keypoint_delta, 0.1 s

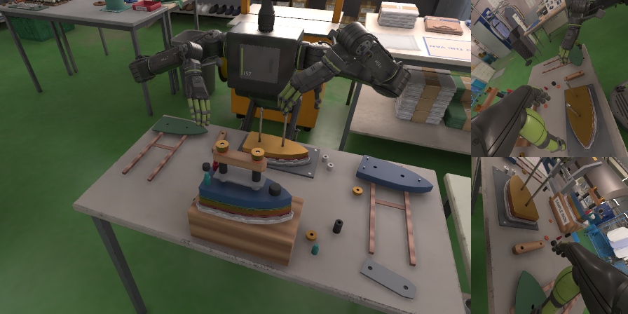R -130 581 932, -15 98 -12, 39 -5 -92, 96, tips 15 -21 118, 21 115 118, 4 115 120, -12 116 116, -28 113 96. L 186 445 766, -1 100 5, 100 0 8, 86, tips 15 4 124, 21 -97 126, 4 -97 125, -13 -97 122, -28 -98 106. Base. Camera 667, 0 64 77, 100 0 0

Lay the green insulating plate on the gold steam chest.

R480506505514499512482501501t500503501i500500501m500500500r500500500l499500500 L500500500504500500495500499t500500500i500500500m500501500r500500500l500500500
